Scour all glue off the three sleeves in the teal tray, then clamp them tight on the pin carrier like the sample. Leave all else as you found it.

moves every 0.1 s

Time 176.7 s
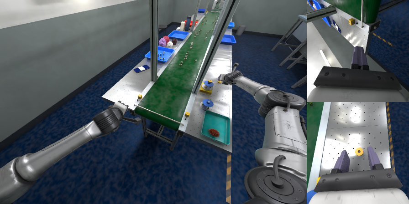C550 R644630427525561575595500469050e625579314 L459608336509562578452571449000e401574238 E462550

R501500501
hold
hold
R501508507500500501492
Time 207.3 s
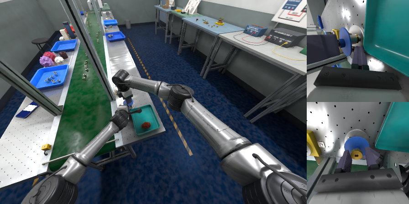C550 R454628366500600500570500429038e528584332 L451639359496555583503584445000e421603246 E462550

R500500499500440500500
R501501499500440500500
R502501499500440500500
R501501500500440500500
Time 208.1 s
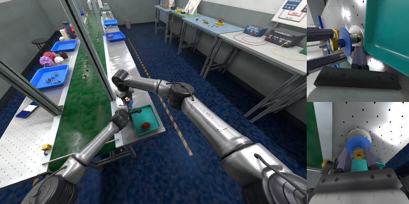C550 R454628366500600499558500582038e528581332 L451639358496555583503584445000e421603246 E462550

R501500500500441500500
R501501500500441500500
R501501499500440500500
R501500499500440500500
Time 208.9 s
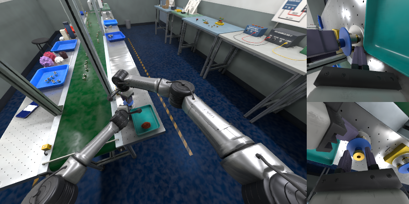C550 R454628366500600501410500543038e529579332 L451639358496555583503584445000e421603246 E462550

R501501499500441500500
R500501499500440499500
R501501499500440499500
R501501499500440500500
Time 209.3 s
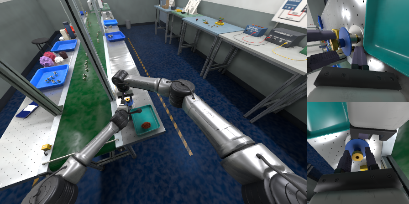C550 R454628366500600501409500459038e529578332 L451639358496555583503584445000e421603246 E462550

R501500500500441500462
R501500499500457500500
R500500499500481500500
hold
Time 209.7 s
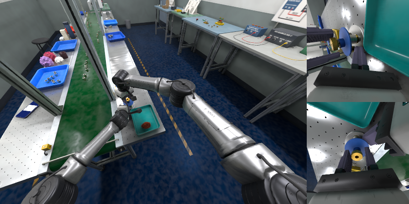C550 R454628366500600501439501421032e529578333 L451639358496555583503584445000e421603246 E462550

hold
hold
R499501497499501500500
R499502497499517500500
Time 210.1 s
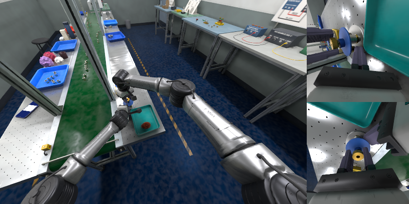C550 R454628367500600501437500423029e529578333 L451639358496555583503583445000e421603245 E462550

R499503497500541500500
R499503497500556500500
R499503497500560500500
R500503497499560500500
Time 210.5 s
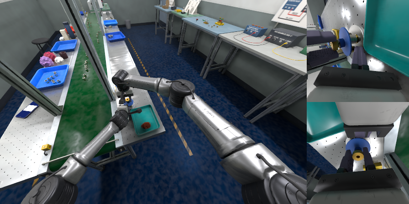C550 R454628366500600501401501489029e529578332 L451639358496555583503583445000e421603245 E462550

R500503498499561500500
R501503498499561500500
R501503497500561500500
R501503497500560500500
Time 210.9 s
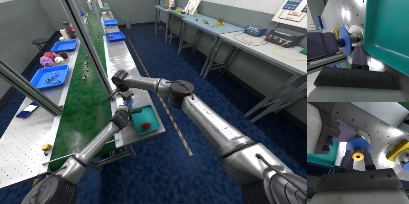C550 R454628366501600501428500569029e528579332 L451639358496555583503583445000e421603245 E462550

R502503497499561500500
R502503497499561500500
R502503496499560500500
R502503496499560500500
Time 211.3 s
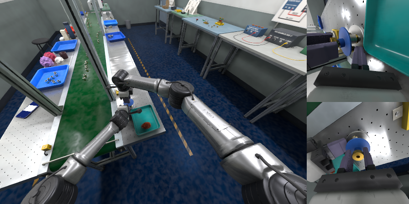C550 R454628367500600501506499600029e528580332 L451639358496555583503583445000e421603245 E462550

R502503496499561500500
R502503495498561500500
R502503495498560500500
R502504494498560500500
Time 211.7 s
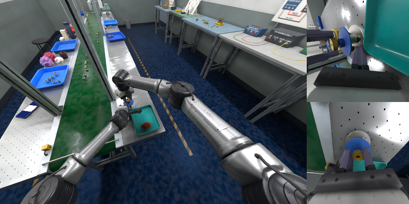C550 R454628367500600501580500560029e528580332 L451639358496555583503583445000e421603245 E462550

R501504494498561500500e499508499
R501504494498561500500
R501504494499560500500
R500504495499560500500
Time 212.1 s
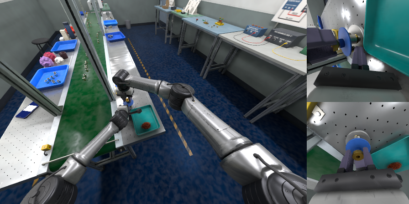C550 R454628367499600501597501477029e529582332 L451639358496555583503583445000e420603245 E462550

R500504495499560500500
R500504495499560500500
R499504495499560500500
R499504495498561500500
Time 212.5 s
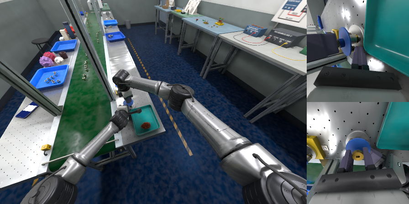C550 R454628367500600501546501411029e529584332 L451639358496555583503583445000e420603245 E462550

R498503495499560500500
R498503495499543500500
R498503495499520501500
hold
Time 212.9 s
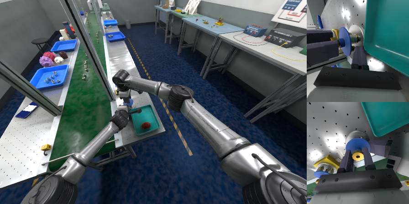C550 R454628367500600501497501400029e528585331 L451639358496555583503583445000e420603245 E462550

hold
R500501498500500500500
hold
hold
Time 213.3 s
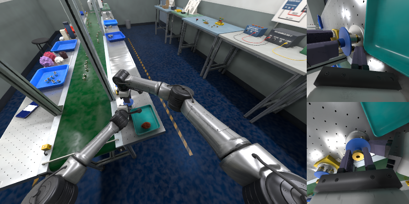C550 R455628367500600501497501400029e529585331 L451639358496555583503583445000e421603246 E462550

hold
hold
R501501499
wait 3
R501500499500500500510
R501500499500500500509
hold
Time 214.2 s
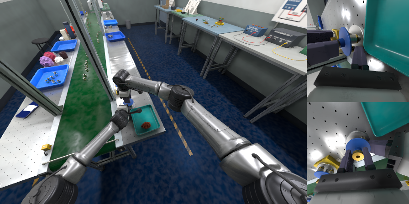C550 R455628367500600501497501400031e529585331 L451639359496555583503584445000e421603246 E462550

hold
hold
hold
R500501498499491500500
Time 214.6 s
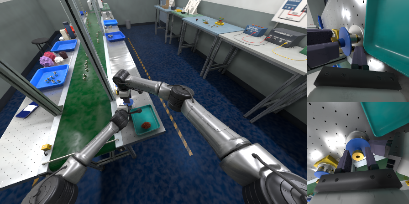C550 R455628367500600501498501400038e529585331 L451639359496555583503584445000e421603246 E462550

R499501497499469500500
R498501496500449500500
R499500497500441500500
R500500499500440500500
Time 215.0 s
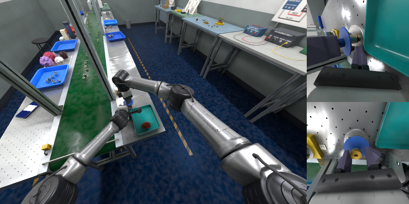C550 R454628366500600500564500423038e528584332 L451639359496555583503584445000e421603246 E462550

R501500499500441500500
R501501499500441500500
R501501500500440500500
R501501499500440500500
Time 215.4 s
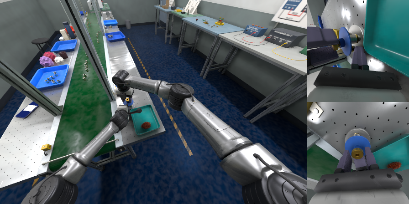C550 R454629366500600500600500500038e528582332 L451639359496555583503584445000e421603246 E462550

R501500499500440500500
R501500499500440500500
R500500499500440500500
R500501499500440500500
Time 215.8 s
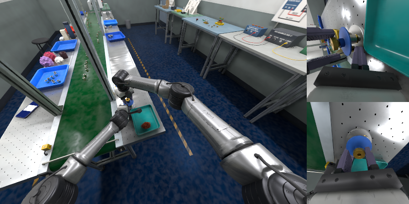C550 R454628366500600500565500576038e528581332 L451639359496555583503584445000e421603246 E462550

R501501500500440500500
R501501499500440500500
R500500499500440500500
R500500498500440500500
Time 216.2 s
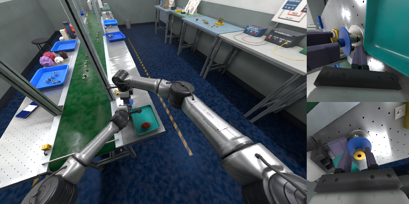C550 R454628366500600500484500599038e528580332 L451639359496555583503584445000e421603246 E462550

R500500498500440500500
R501501499499440500500
R500501499499441500500
R500501499500440500500
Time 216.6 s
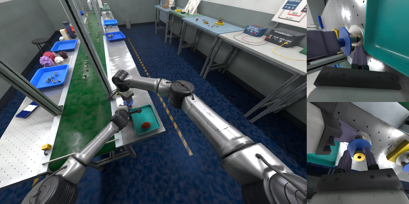C550 R454629366500600500414500551038e528579332 L451639359496555583503584445000e421603246 E462550

R501500499500440500500
R502500500500440500500
R501500500500440500500
R501501499500440500500
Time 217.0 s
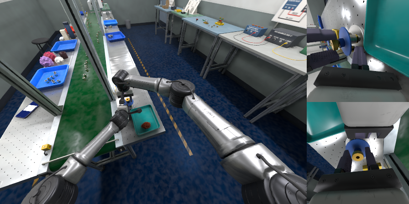C550 R454628366500600500406500467038e529578332 L451639359496555584503584445000e421603246 E462550

R501501499500440500500
R501501499500450500462
R500500499500472500500
R500500499500491499500
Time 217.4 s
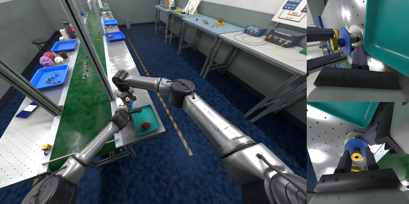C550 R454628366500600500439500421038e529578333 L451639359496555583503584445000e421603246 E462550

hold
hold
hold
R499502497500509501500
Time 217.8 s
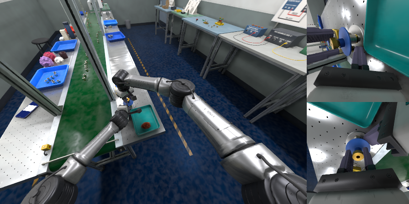C550 R454628367501600501438501422029e529578332 L451639358496555583503583445000e421603245 E462550

R499503497500531501500
R499503497499551500500
R499503497499559500500
R499503497500560500500
